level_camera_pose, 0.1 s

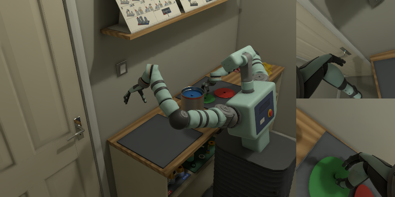R 359 1109 1940, 0 100 0, -42 0 91, 34, tips 13 16 104, 20 63 105, 5 63 105. L -116 803 1358, 0 100 0, 100 0 -9, 81, tips 13 10 103, 18 -89 104, 3 -90 105. Base. Camera 1168, -3 50 86, 100 6 0
R590777735500600500458500591034t500500500i500500500m500500500 L471701589500600500600500491081t500500500i500500500m500500500 B500500500

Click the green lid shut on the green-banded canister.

R590780736499600500458500591034m500500499
